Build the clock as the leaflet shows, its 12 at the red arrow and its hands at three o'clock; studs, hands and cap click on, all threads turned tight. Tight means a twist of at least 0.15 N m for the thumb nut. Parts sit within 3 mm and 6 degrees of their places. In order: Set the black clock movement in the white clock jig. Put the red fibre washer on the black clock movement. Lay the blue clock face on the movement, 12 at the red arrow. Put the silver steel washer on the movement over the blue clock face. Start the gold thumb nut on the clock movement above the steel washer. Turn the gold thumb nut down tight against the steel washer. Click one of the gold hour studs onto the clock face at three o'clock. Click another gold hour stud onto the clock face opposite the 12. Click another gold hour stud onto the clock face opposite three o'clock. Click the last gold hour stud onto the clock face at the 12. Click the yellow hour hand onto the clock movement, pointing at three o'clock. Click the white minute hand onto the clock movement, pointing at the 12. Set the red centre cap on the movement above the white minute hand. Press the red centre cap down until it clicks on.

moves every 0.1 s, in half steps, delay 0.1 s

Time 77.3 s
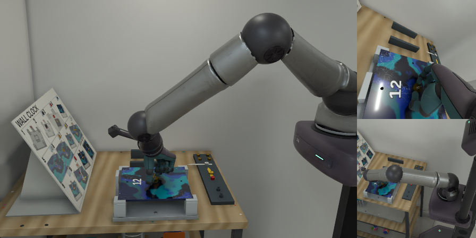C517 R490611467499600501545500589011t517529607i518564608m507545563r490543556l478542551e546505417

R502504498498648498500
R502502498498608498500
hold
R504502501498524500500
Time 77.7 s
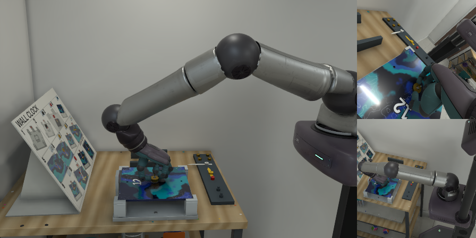C517 R490611467500600501596500528011t517529607i518564608m507545563r490543556l478542551e536514431

hold
hold
hold
R502504500t501506498i501494497
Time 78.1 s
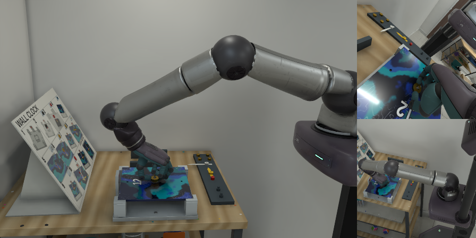C517 R490611467500600500598500518011t517528607i518564608m507545563r490543556l478542551e535515433

Rt501500500i500499500
Rt500498500i500502500
Rt499495501i499504500
Rt498491502i499509500m500499503r500499502l500500501
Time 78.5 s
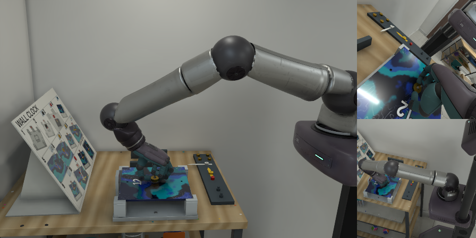C517 R490611467500600500598500518013t518527607i518565608m507545563r490543556l478542551e535515433

Rt499492500i499509500m500500506r500497503l500500503
Rt500497499i500505500m500500506r500498506l501499503
Ri500501500m500500506r500499504l501498505
R504498503500474500500t500502499m500499505l501499503
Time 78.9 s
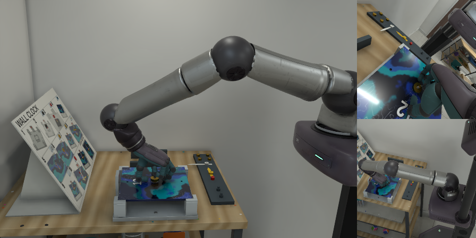C517 R490612466500600500598500518025t517520607i517574608m507544569r490540560l478541554e535515433

R504498503500428500500m500499504r500500502l500500503
R504498503500384500500r500500502l500500502
R504498503500358500500
R504498503502346500500m500500501r500500502l500500501
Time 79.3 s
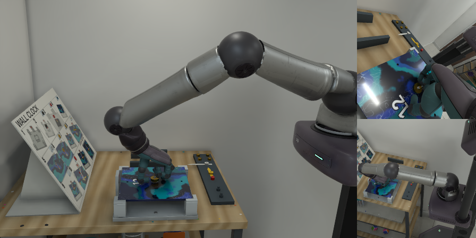C517 R491612467500600500583500555022t517521606i517573608m507543574r490541563l478540558e538513427

R503498505502344500500r500500502l500500501
R501498504502342500500r500500502
R501496504502342500500
R502498502502342500500l501499501
